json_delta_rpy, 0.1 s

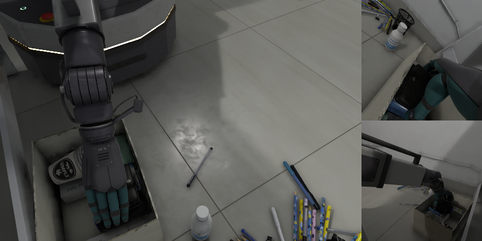R 712 -196 107, -4 -14 -99, 98 -20 -1, 93, tips 15 -18 118, 21 111 115, 4 112 119, -13 113 116, -28 109 93. Camera 992 -187 622, -56 31 -77, 51 86 -2

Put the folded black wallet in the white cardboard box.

{"arm": {"position": {"x": 0.0, "y": 0.0, "z": 1.0}}}
